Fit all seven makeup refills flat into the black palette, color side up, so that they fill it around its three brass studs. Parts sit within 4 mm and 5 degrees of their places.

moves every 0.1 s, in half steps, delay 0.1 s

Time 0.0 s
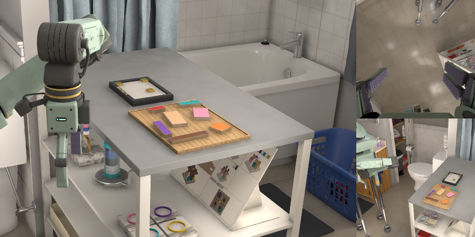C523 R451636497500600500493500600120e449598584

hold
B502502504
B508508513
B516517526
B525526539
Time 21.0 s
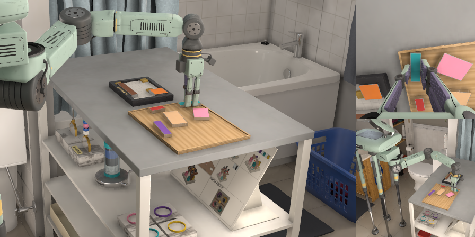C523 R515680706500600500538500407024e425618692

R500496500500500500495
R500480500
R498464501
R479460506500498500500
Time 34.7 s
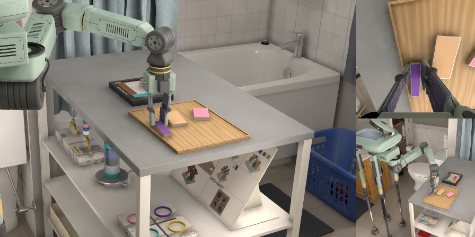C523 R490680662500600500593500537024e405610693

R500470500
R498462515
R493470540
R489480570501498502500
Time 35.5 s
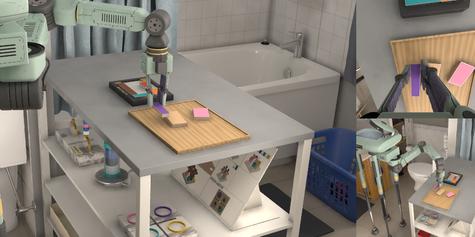C523 R487671686500600499592500539024e397610693

R484494611502496499500
R485496613502496499500
R484498611502496501500
R484498611501494502500
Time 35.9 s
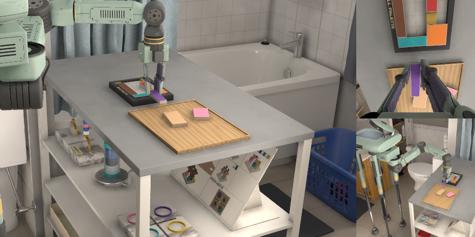C523 R484670709500600500591500542024e395612693

R484500611
R484500611502496499500
R484502611504496499500
R486502610502496499500
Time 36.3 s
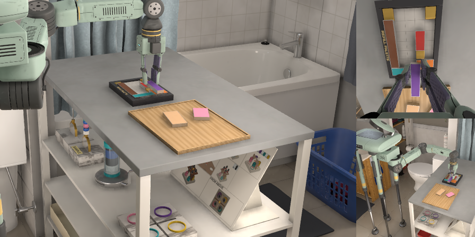C523 R481670732500600499589501545024e399615694

R487504604502496499500
R488506589502496499500
R493508569
R497510540
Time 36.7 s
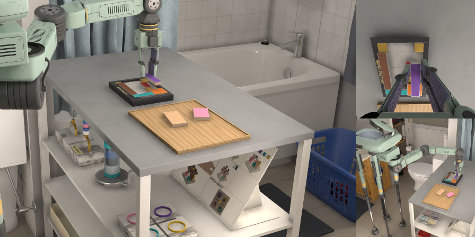C523 R478671750500600499588501547024e408618695

R501512516
R501510504
hold
hold
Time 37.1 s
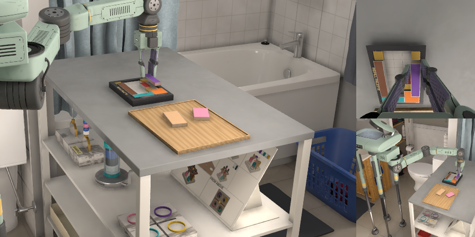C523 R478673753500600500588500547024e409619695

R502500499
hold
R502504499
R501512498500498500500
R501520498
R500522500
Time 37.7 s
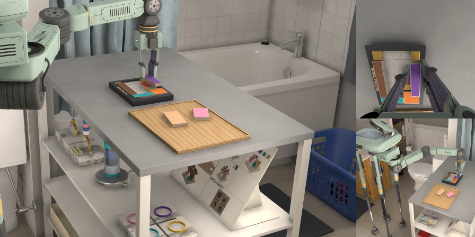C523 R478675752500600500588500548024e409620695

R500518500
R500512500
R501508502
R501504502
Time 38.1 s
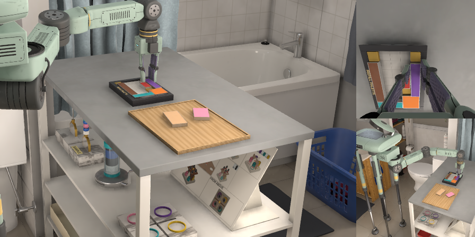C523 R478678752500600500588500548024e408622696

hold
hold
R500502500500500500510
R500502500500500500507
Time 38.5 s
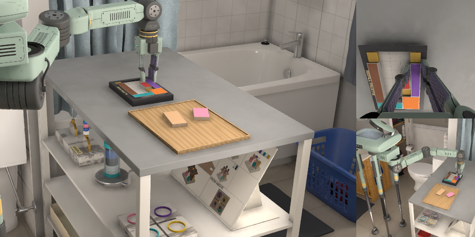C523 R478678753500600500588500548025e409622696

R500502500
hold
R500492500
R500474500
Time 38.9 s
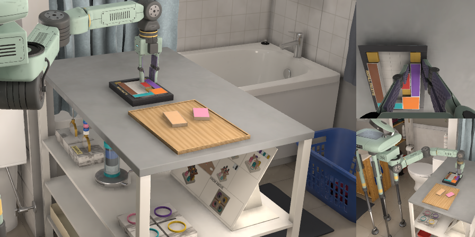C523 R478678752500600500588500548031e408621696

R509462489500502500530
R523468466500506500500
R540480438500512500500
R555488417500516500500
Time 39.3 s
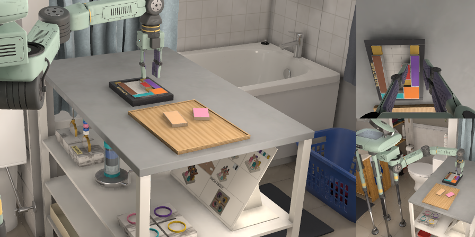C523 R482672746500600500590500544043e409618695

R566490404500518500500
R566492399500518500500
R566494399498520501500
R565494402498520501500e532500497
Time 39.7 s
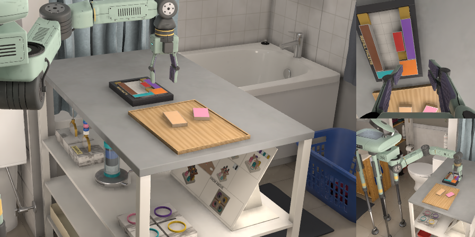C523 R495670726500600501595500532061e411615694

R568496399498520499500
R566500399499518498500
R565500402500518500500
R565500402500518500500
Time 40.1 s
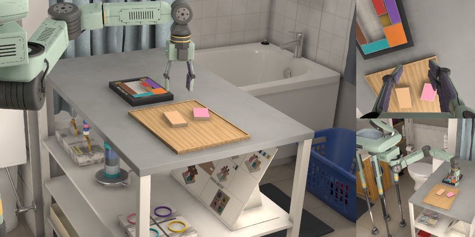C523 R509670706500600501598500519061e420615693

R564504404498518501500
R562506407498518499500
R554506420500516500500
R539508443500512500500
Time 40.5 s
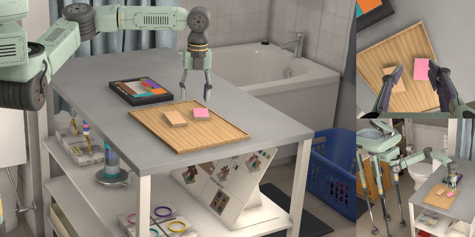C523 R521671687500600500600500507061e431614689

R525510464
R510514485
R501512498
hold
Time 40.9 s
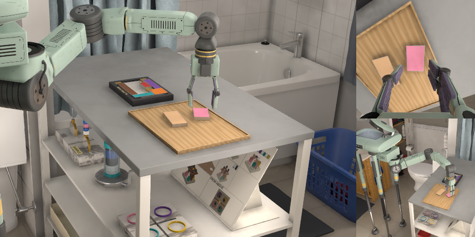C523 R524673682500600500600500504061e434615689

hold
R500500500
hold
R500512500500502500500
R500530500
R498538501
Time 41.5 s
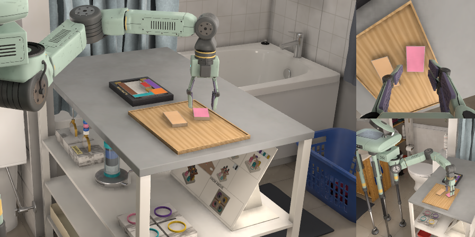C523 R524674682500600500600500503061e434617689

R498530501
R500516500
hold
hold
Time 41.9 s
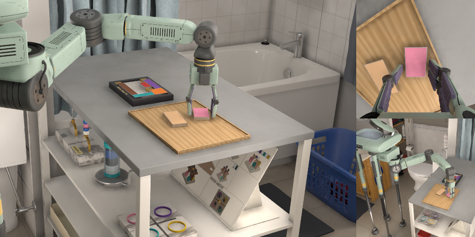C523 R524680682500600500600500503061e434619689

R500500500500500500484
hold
hold
hold
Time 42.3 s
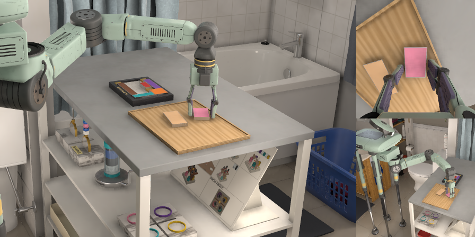C523 R524680682500600500600500503051e434619689

hold
hold
R500496500500500500495
R500480500
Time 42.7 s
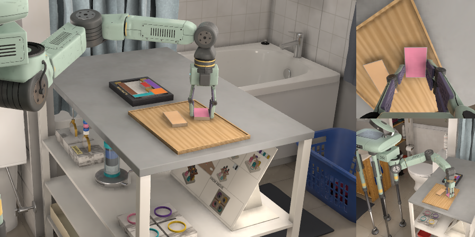C523 R524680682500600500600500503049e434619689

R497464503500502500500
R482464518500510500500
R463474538500518500500
R443484561500528500500
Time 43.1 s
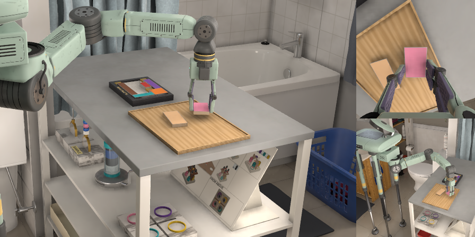C523 R522674684500600500600500499048e430616690

R430486575500536500500
R424488581500540500500
R422490581500540500500
R422494581500538500500
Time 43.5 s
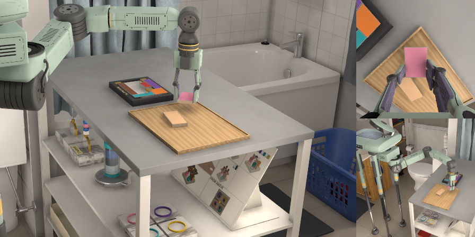C523 R508671700500600500596500474048e416616694

R424494581500538500500e438514510
R425496580501540502500
R424498581501540502500
R425498580500540500500
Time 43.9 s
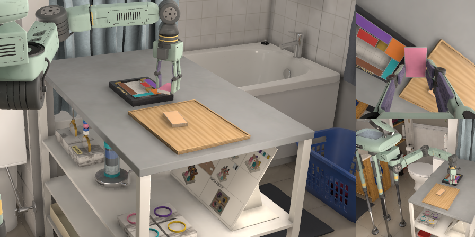C523 R492670716500600500586500448048e404619695

R422498581500540500500
R424500581502538499500
R424504581502540501500
R427504578501538502500
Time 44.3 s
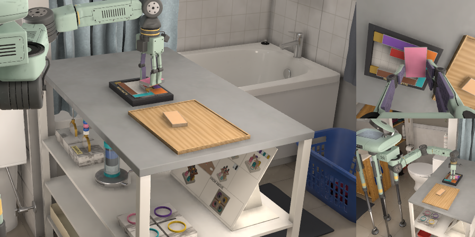C523 R477670733501600500568499427048e394620695

R435506569500534500500
R447506555502528499500
R462508540502520499500
R481510520
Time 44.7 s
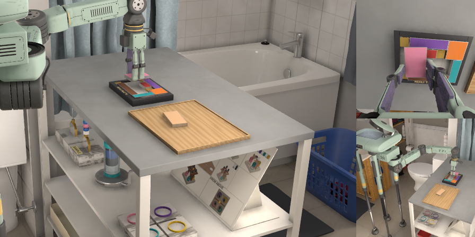C523 R465671746501600500550500413048e391622695

R494512508501504502500
R500508500
hold
hold
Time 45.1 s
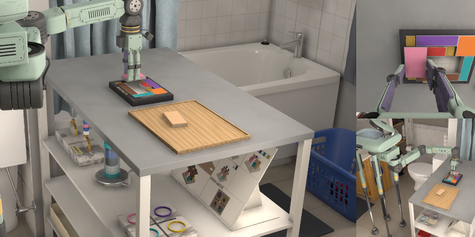C523 R463673748500600500547500412048e391623695

hold
R502508499
R499516498
R499522498
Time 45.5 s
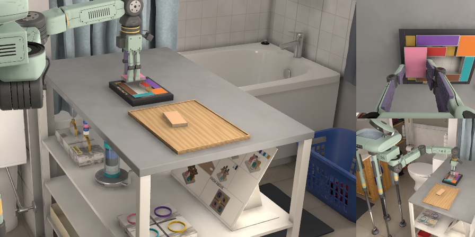C523 R463675748500600500547500412048e390624695

R498518501
R500512500499498498500
R498508501
R500506500500500500500
